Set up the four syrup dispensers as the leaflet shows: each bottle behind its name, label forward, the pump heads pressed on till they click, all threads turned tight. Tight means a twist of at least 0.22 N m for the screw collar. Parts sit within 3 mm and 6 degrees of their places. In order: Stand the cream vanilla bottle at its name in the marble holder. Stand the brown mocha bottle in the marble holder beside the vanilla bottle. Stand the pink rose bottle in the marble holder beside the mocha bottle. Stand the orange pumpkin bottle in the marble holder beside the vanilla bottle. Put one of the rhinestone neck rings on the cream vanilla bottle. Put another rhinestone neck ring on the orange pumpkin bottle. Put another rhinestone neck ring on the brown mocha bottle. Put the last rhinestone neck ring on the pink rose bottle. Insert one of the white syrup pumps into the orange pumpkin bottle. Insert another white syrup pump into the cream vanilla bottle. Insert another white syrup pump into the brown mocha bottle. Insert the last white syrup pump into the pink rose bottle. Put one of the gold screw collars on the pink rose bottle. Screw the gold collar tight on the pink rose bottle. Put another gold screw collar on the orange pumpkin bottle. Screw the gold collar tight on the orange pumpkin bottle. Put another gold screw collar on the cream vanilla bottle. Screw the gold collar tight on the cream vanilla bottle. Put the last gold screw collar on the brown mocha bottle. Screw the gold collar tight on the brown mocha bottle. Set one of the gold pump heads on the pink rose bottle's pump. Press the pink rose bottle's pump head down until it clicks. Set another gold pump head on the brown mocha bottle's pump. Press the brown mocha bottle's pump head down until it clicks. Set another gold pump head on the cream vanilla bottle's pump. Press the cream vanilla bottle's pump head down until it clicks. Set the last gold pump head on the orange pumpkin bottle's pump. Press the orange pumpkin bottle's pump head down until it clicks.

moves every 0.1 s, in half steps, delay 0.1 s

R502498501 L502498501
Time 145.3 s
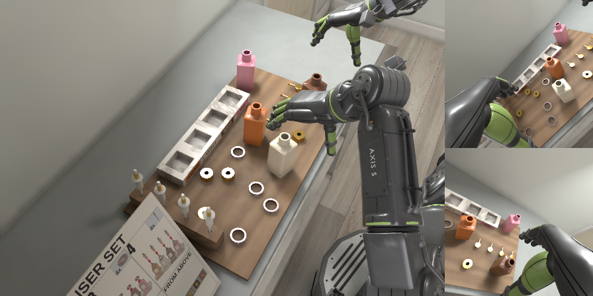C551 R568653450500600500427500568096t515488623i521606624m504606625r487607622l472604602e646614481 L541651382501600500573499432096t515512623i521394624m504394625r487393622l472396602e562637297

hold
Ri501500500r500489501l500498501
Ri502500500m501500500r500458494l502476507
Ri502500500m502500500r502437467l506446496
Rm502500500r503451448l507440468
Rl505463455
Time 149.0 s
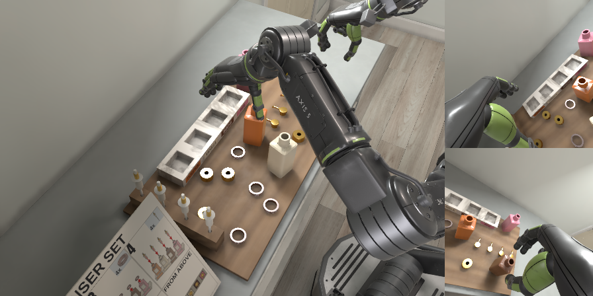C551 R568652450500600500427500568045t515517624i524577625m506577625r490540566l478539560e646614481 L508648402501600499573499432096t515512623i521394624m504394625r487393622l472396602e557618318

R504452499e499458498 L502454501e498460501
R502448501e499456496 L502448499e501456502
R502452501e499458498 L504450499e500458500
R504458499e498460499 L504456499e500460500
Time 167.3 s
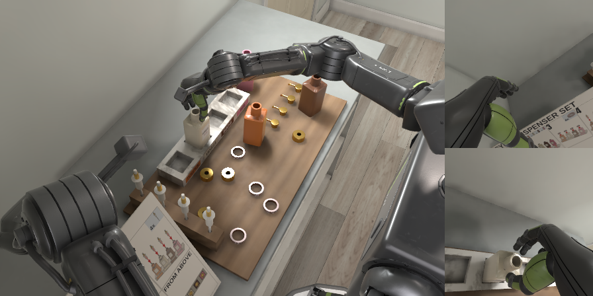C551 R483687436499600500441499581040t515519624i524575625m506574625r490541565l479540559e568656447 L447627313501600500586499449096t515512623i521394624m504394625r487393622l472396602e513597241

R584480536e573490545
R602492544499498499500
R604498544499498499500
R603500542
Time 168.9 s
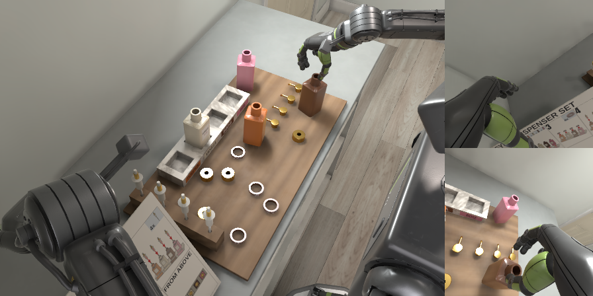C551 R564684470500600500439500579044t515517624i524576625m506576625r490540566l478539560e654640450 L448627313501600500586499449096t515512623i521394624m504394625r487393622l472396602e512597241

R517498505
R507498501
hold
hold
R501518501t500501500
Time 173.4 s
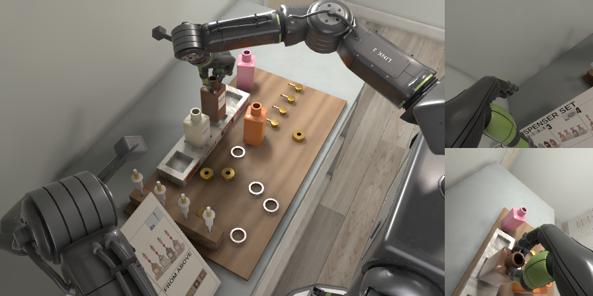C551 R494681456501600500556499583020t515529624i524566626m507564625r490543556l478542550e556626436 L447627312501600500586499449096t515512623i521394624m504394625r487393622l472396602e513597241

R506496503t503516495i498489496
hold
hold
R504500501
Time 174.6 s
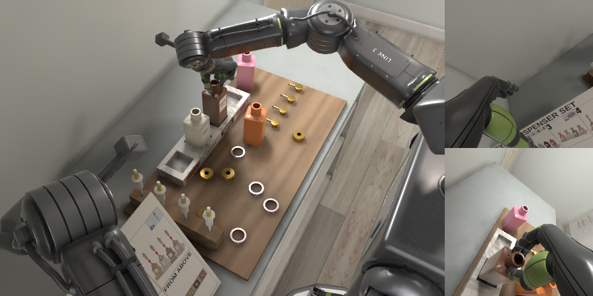C551 R495685456500600503556498583020t515529624i524566626m507564624r490543556l478542550e557627437 L447627313501600500586499449096t515512623i521394624m504394625r487393622l472396602e513597241

R503508500
R503508500
R504508501
R504508501
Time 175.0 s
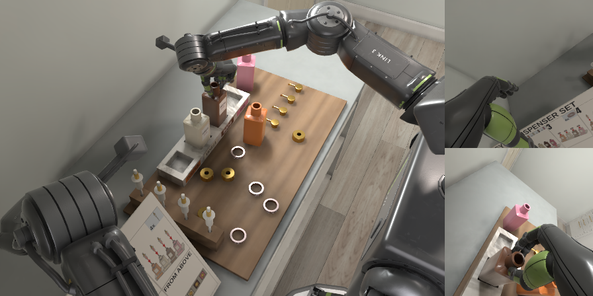C551 R495688456499600503556498583020t515529624i524566626m507564624r490543556l478542550e557629437 L447627313501600500586499449096t515512623i521394624m504394625r487393622l472396602e513597241

R504506501
R503506500
R503508500
R503508500
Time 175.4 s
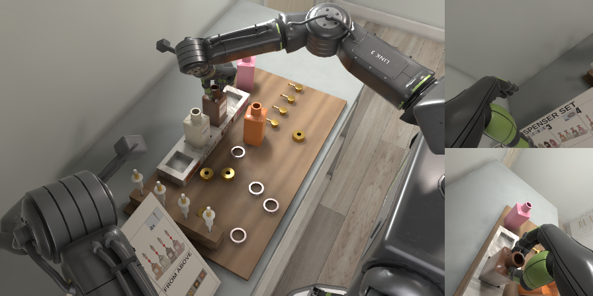C551 R495690456499600503556498583020t515529624i524566626m507564625r490543556l478542550e557630437 L447627313501600500586499449096t515512623i521394624m504394625r487393622l472396602e513597241

R504506501
R504502501
hold
hold
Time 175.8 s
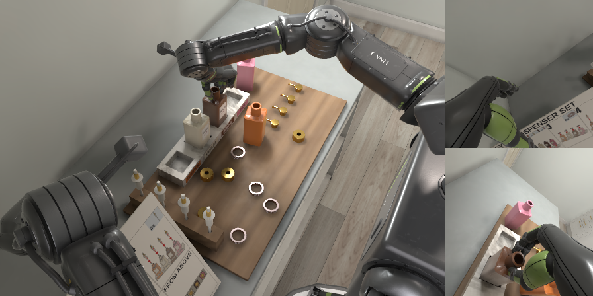C551 R495692456499600503556498583020t515529624i524565625m507564624r490543556l478542550e557631438 L447627312501600500586499449096t515512623i521394624m504394625r487393622l472396602e513597241

Rt502515496i499490497m499496499
Rt501507499i500495499m500498500
Rt500499500i500501500m501500500
Rt500498500i499503500m501502500
Rt501496500i499505500m500505500
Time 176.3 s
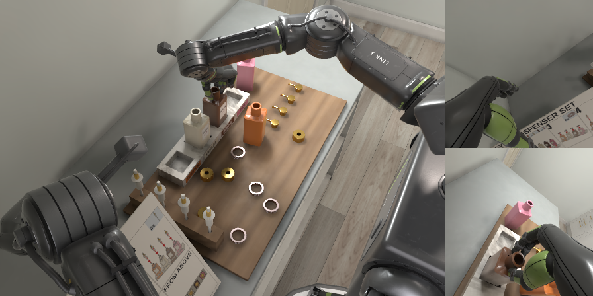C551 R495692456499600503556498583022t515528624i524566626m507564625r490543556l478542550e557631438 L447627312501600500586499449096t515512623i521394624m504394625r487393622l472396602e513597241

Rt501492500i500508500m499510500r500499502l500499502
R503500500t501492500r500497504l500499503
Rr500498506l501498506
Rt500499500r500499503l501499503
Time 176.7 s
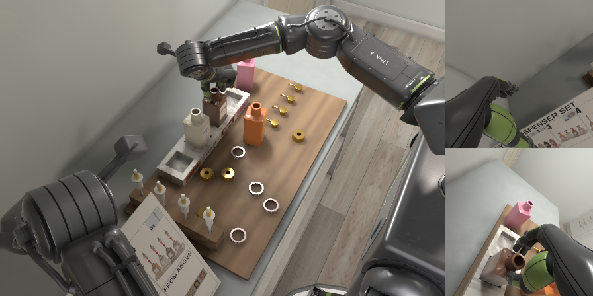C551 R495692456499600503556498583038t515520624i524574626m506573625r490541558l478541552e557631438 L447627313501600500586499449096t515512623i521394624m504394625r487393622l472396602e513597241

Rr500500502
Rr500500502l500500502
Rl500500502
Rr500500502
Rr500500502l500500502
Rr500500502
R503486503r500500502
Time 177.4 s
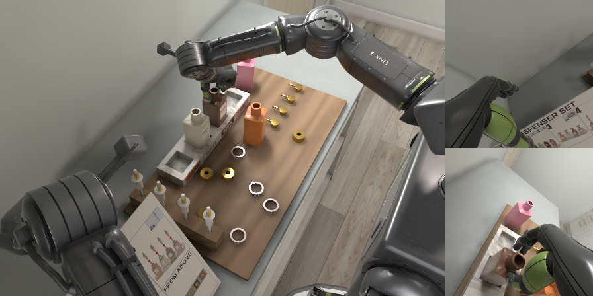C551 R495692456499600503556498583040t515519624i524575626m506575625r490540564l478540558e557631438 L447627313501600500586499449096t515512623i521394624m504394625r487393622l472396602e513597241

R503464503496500499500t500499500i500501500m500501501
R510458515493480499500l501499501e523470514
R521466533496450499500m500501500
R533480553499430501500
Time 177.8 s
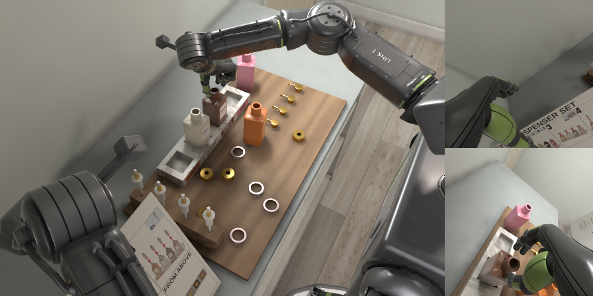C551 R495686457500600501551499586042t515519624i524575626m506575626r490540566l478539559e559627439 L447627312501600500586499449096t515512623i521394624m504394625r487393622l472396602e513597241

R539492567499422501500
R542498572499420501500t500499500e606496559
R539498570499420501500e607504549
R539498570500420500500e607514541
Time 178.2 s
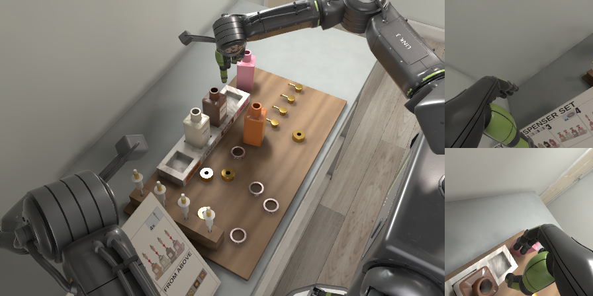C551 R503684471500600499496501600042t515518624i524576626m506576625r490540566l479539560e580624452 L447627313501600500586499449096t515512623i521394624m504394625r487393622l472396602e513597241

R539498570501420501500e600520531
R536498567500424503500
R534498563499430501500
R533498559499434501500
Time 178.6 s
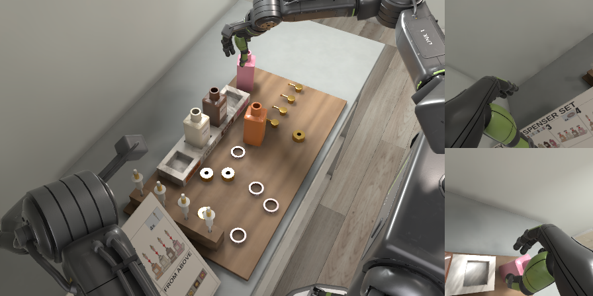C551 R511684486501600500440501580043t515518624i524576626m506576625r490540566l479539560e602628459 L447627313501600500586499449096t515512623i521394624m504394625r487393622l472396602e513597241

R530498553500440503500
R524496545501450501500
R515496528501466501500
R507498513501482501500
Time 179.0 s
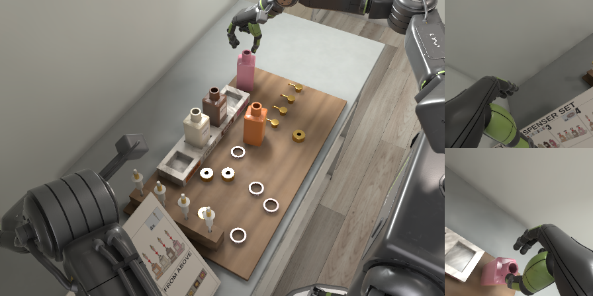C551 R517684498501600499411501546043t515518624i524576626m506576625r490540566l479539560e610633461 L447627313501600500586499449096t515512623i521394624m504394625r487393622l472396602e513597241

R504498504
hold
R503496497
hold
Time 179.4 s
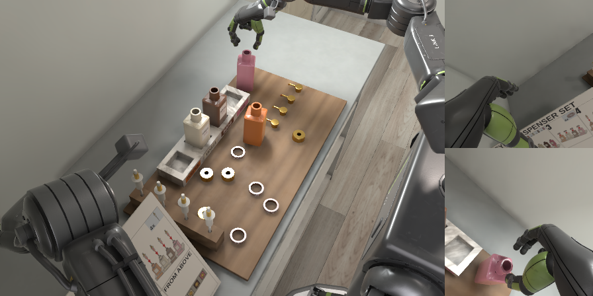C551 R518684500500600500408500538043t515518624i524576626m506576625r490540566l479539560e610635461 L447627313501600500586499449096t515512623i521394624m504394625r487393622l472396602e513597241

R503502497t500502500i500499500
R503520494t500507499i500496499m500497499r500500499l500500499
R504536493t500501500i500499500m500499500r500499500l500501500e503504500
R505540494t500507499i499496499m500497499r500500499l500500499
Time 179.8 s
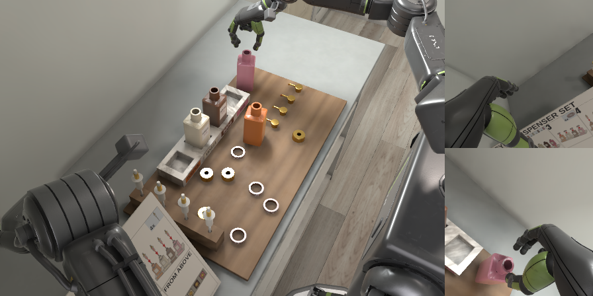C551 R518686500500600500408500539040t515520624i524574625m506575625r490540566l479539560e610635461 L447627313501600500586499449096t515512623i521394624m504394625r487393622l472396602e513597241

R506532494t500505500i500494500m500494500r500500501l500500501
R504516496t500510500i500489500m500489500
R501502499500498500500t500509501i500490501m500490501
Rt500499500i500501500m500501500
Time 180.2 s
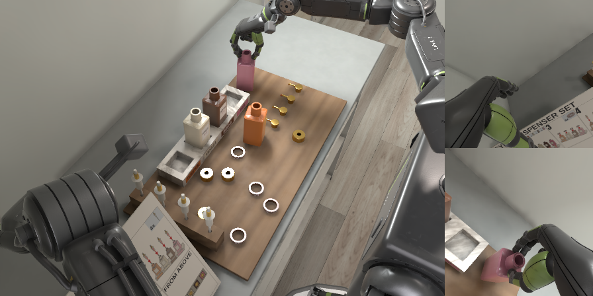C551 R519693499500600500408500538026t515527624i524567625m506568625r490540566l479539560e611637461 L447627313501600500586499449096t515512623i521394624m504394625r487393622l472396602e513597241

R501498499500500500500t500505498i499499499m500501499r500500498l500500498
Rt501512496i499496498m500498498r500500497l501500497
Rt501515496i499494498m500495498r500500497
Rt501515496i499491498m500492498r500500497l501501497
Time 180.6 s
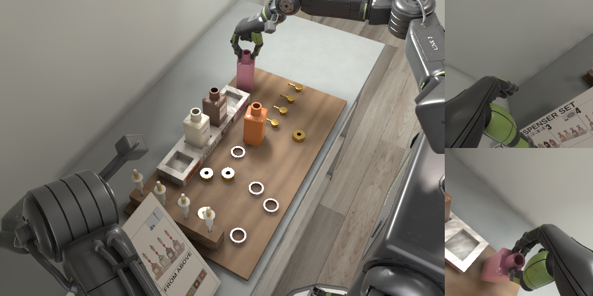C551 R519693499500600500408500538022t515529624i523566625m506567624r490540565l479539558e611637461 L447627313501600500586499449096t515512623i521394624m504394625r487393622l472396602e513597241

R501490499500506500500r500500497
R501472499500520500500i499490498r500500497l500500498
R500454497500538500500r500500497l500500498
R501444493500558500500i499491497l500500498
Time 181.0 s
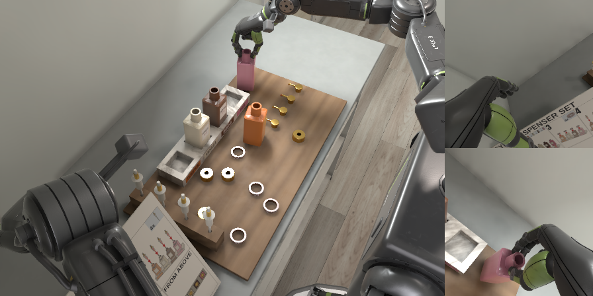C551 R519691499500600500410500544021t515530624i524565626m506566625r490540561l479540555e611635461 L447627313501600500586499449096t515512623i521394624m504394625r487393622l472396602e513597241

R498444490501572499500r500501497l500501498
R494450486501582499500
R490458479500588500500l500501498e437460488
R484470471500588500500i498492498r500501498e422460481
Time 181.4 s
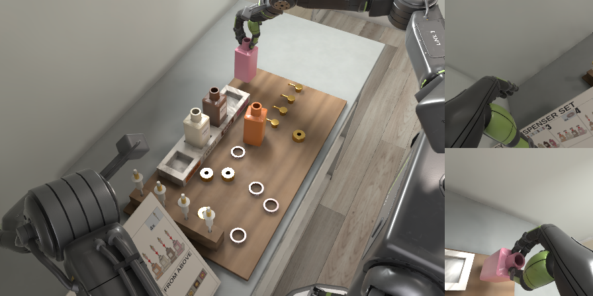C551 R518681497500600500444500583020t515530624i524565625m506565625r490541558l479541553e607629460 L447626313501600500586499449096t515512623i521394624m504394625r487393622l472396602e513597241

R481482462501588499500e405472476
R478496454500590497500e393484468
R474506446500590497500r499502499l500501499e384496459
R470512441500590497500e381512451
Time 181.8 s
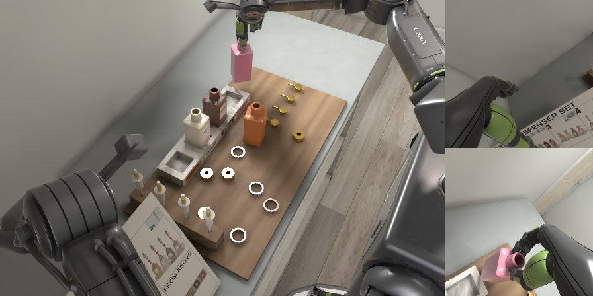C551 R514677490499600500508500600021t515530624i523565625m506565625r490541556l478541551e589622455 L447627313501600500586499449096t515512623i521394624m504394625r487393622l472396602e513597241

R470516441499586499500e387522445
R477514451499568499500e408522449
R486508465499548499500
R495502482499526499500
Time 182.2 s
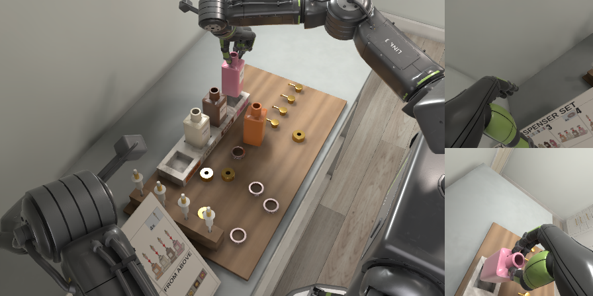C551 R507681479500600500564500576021t515530624i523565625m506565625r490543556l478542551e567625445 L447627313501600500586499449096t515512623i521394624m504394625r487393622l472396602e513597241

hold
hold
R504498501500500500500
hold
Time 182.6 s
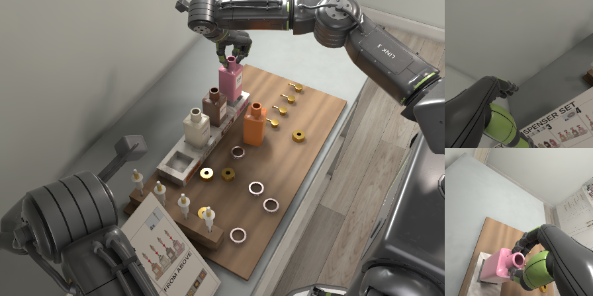C551 R506681476500600500573500568021t515530624i523565625m506565625r490543556l478542551e562627442 L447627313501600500586499449096t515512623i521394624m504394625r487393622l472396602e513597241

R504502498501498501500
R504504496
R506506497501498501500
R506508497501498501500
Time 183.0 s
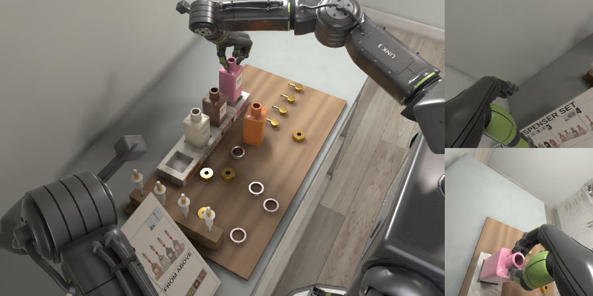C551 R506682476500600500573500569021t515530624i523565625m506565625r490543556l478542551e563627442 L447627313501600500586499449096t515512623i521394624m504394625r487393622l472396602e513597241

R504508498
R503508497
R503508500
R503506500
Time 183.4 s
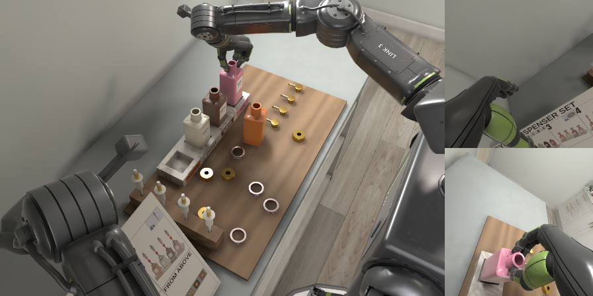C551 R507685476499600501572500570021t515530624i523565625m506565625r490543556l478542551e564628443 L447627313501600500586499449096t515512623i521394624m504394625r487393622l472396602e513597241

R503506500
R504508498
R504508498
R503508500
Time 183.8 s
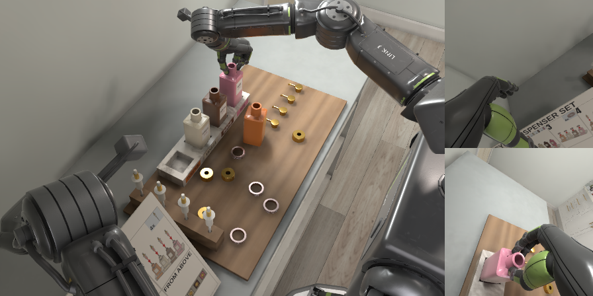C551 R507687476499600501572500570021t515530624i523565625m506565625r490543556l478542551e564630443 L447627313501600500586499449096t515512623i521394624m504394625r487393622l472396602e513597241

R503508500
R503506500
R503506500
R503508500
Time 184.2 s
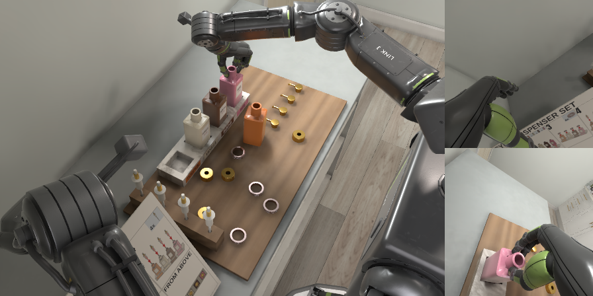C551 R507690476499600501572500570021t515530624i523565625m506565625r490543556l478542551e563631444 L447627313501600500586499449096t515512623i521394624m504394625r487393622l472396602e513597241

R503508500
R503506500
hold
hold
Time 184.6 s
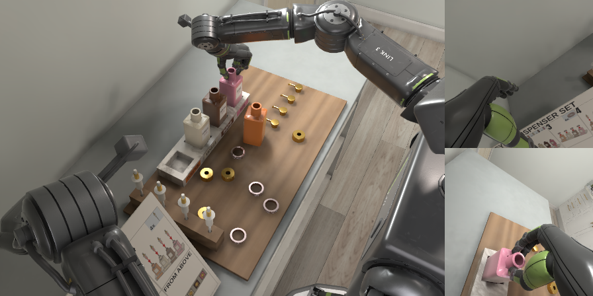C551 R506691476499600501572500570021t515530624i523565625m506565625r490543556l478542551e563632444 L447627313501600500586499449096t515512623i521394624m504394625r487393622l472396602e513597241

hold
R504498501
hold
R503498500
R503498500
R503496500
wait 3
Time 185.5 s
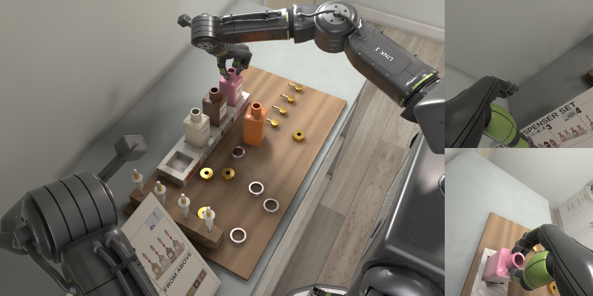C551 R506691476499600501572500570021t515530624i523565625m506565625r490543556l478542551e563632444 L447627313501600500586499449096t515512623i521394624m504394625r487393622l472396602e513597241

hold
R503498500t501508498i500496499m500497499
Rt499500500i500499500m500499500
Rt500498500i500502500m500502500
Rt500496500i500504500m500504500
Rt500492500i500509500m500509500r500499502l500499501
Rt500492500m500507500r501497503l501497503
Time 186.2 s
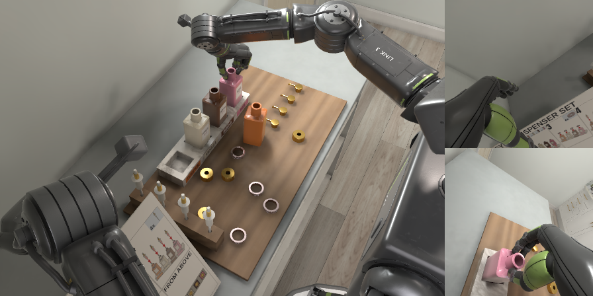C551 R506691476499600501572500570026t515526624i524567626m506567625r490543556l478542551e563632443 L447627313501600500586499449096t515512623i521394624m504394625r487393622l472396602e513597241

Rt500495500r500498506l500499504
Ri500501500r500499504l501499506
Rl501499505
Rr500500502l501499504
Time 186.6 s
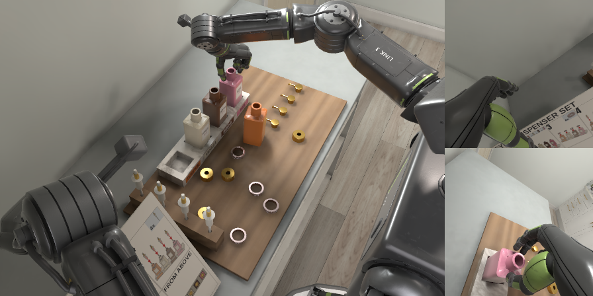C551 R506691476499600501572500570040t515519624i524575626m506574625r490540561l478540555e563632443 L447627313501600500586499449096t515512623i521394624m504394625r487393622l472396602e513597241

R504500498r500500502
R506504500500498500500r500500502
Rr500500502l500500501
Rr500500502
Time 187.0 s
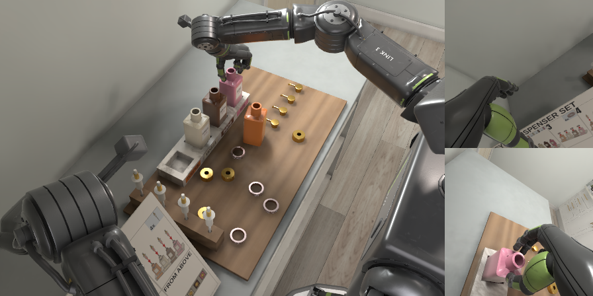C551 R506692476499600501571500570040t515519624i524575626m506574625r490540563l479539559e563632444 L447627313501600500586499449096t515512623i521394624m504394625r487393622l472396602e513597241

R503486500r500500502
R503462500499498499500
R506454494499478499500t500498500i500501499m500502500
R512468481500446500500
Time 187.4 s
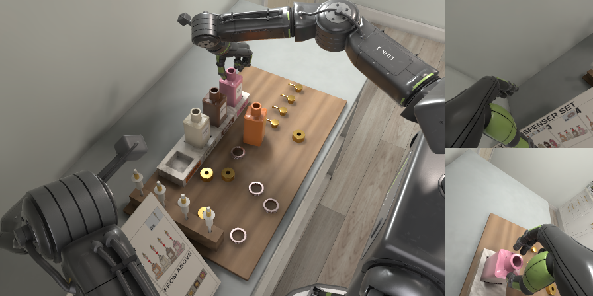C551 R507688476500600501571500571040t515519624i524575626m506574625r490540566l479539560e564631444 L447627313501600500586499449096t515512623i521394624m504394625r487393622l472396602e513597241

R518484473499424501500t500499500i500501500e575468540
R523492464499414501500e585470539
R524496460500410500500
R524498457500410500500
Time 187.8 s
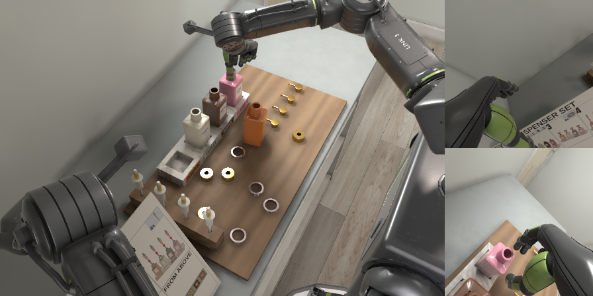C551 R509684470500600500526500597043t515518624i524576625m506576625r490540566l479539560e579623452 L447627313501600500586499449096t515512623i521394624m504394625r487393622l472396602e513597241

R523500456497410500500
R523500456497410500500e586508523
R523498456499410501500e585510517
R523496456499412501500e581518513
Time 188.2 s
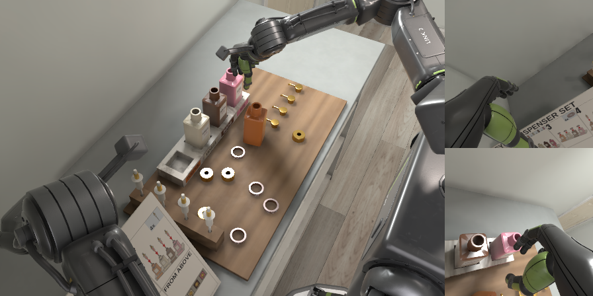C551 R514684461500600500458500591043t515518624i524576625m506576625r490540566l479539560e599624458 L447627313501600500586499449096t515512623i521394624m504394625r487393622l472396602e513597241

R524498457499410501500e577524509
R524498457499410501500e567524505
R523498458499412501500e551520501
R522498460497414500500
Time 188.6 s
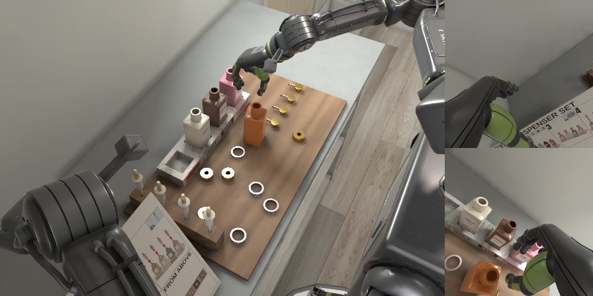C551 R519684451500600500410500543043t515518624i524576625m506576625r490540566l479539560e615628460 L447627313501600500586499449096t515512623i521394624m504394625r487393622l472396602e512597241

R517498464499428499500
R511498477499452501500
R507498487499474501500
R504498496499490499500
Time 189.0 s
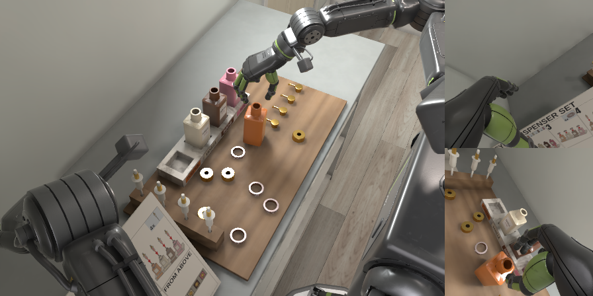C551 R522684443500600500400500491043t515518624i524576625m506576625r490540566l479539560e621631460 L447627313501600500586499449096t515512623i521394624m504394625r487393622l472396602e512597241

R503500500499498499500
hold
R501498499
R501504499t500502500i500499500
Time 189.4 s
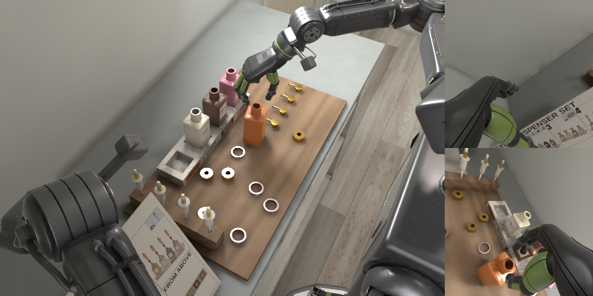C551 R523684443500600500401500487043t515518624i524576625m506576625r490540566l479539560e621632460 L447627313501600500586499449096t515512623i521394624m504394625r487393622l472396602e512597241

R503522500t501507500i500497500m500497500r500500499l500500499
R503538500t500502500i500499500m500499500r500500501l501500500
R503542500t500507499i500496499m500496499r500500499l500500499
R503534500t500506500i500492500m500493500r500500501l500500501
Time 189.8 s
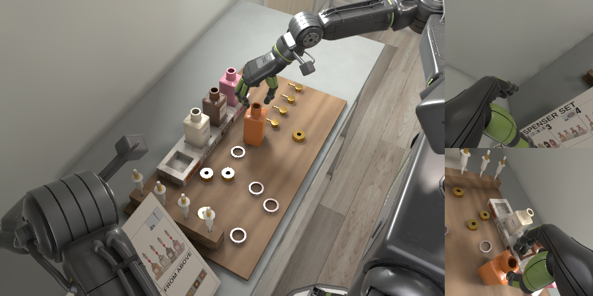C551 R523689443500600500401500487037t515522624i524574625m506575625r490540565l479539559e621633461 L447627313501600500586499449096t515512623i521394624m504394625r487393622l472396602e512597241

Rt500510500i500489500m500489500
R503500500t500508501i500490501m500489501
Rt500500499i500501500m500501500
Rt501506497i499499498m500501498r500500498l500500498
